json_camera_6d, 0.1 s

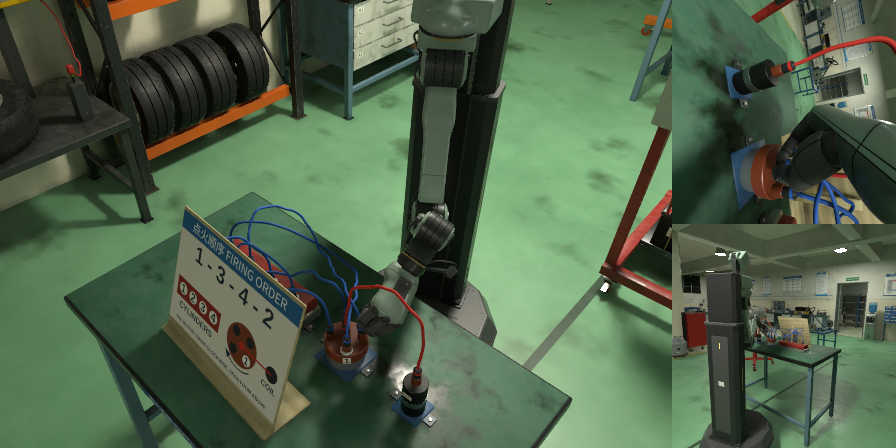R 76 231 1300, -53 56 64, -24 62 -74, 0, tips 19 39 149, 23 61 146, 7 53 90, -14 48 79. Base. Camera 1920, -1 -77 -64
{"arm": {"position": [0.076, 0.231, 1.300], "rotation": [0.814, 0.547, 0.194, -0.243, 0.625, -0.742], "gripper": 0.000, "thumb": [0.019, 0.039, 0.149], "index": [0.023, 0.061, 0.146], "middle": [0.007, 0.053, 0.090], "ring": [-0.014, 0.048, 0.079]}, "base": [0.000, 0.000, 0.000]}

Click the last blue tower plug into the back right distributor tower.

{"arm": {"position": [0.075, 0.222, 1.289], "rotation": [0.811, 0.551, 0.195, -0.245, 0.623, -0.743], "gripper": 0.025, "thumb": [0.019, 0.032, 0.149], "index": [0.016, 0.105, 0.150], "middle": [0.007, 0.053, 0.090], "ring": [-0.014, 0.048, 0.080]}, "base": [0.000, 0.000, -0.002]}
